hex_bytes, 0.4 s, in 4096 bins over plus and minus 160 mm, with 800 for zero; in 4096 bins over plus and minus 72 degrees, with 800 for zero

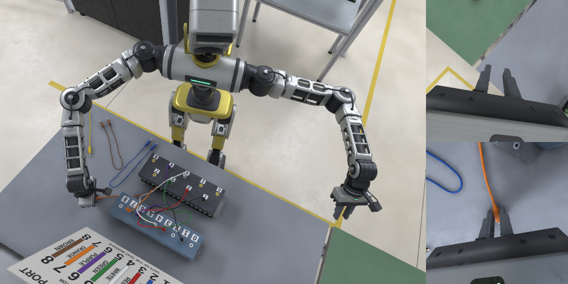R -395 1090 264, -4 100 -1, 16 0 -99, 12. L 541 875 170, 3 87 -50, -100 0 -5, 26. Base. Camera 1102, 8 89 45, 100 -9 0

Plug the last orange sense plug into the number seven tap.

7F76DC800800800800C1D800800800800800800C4A800800800
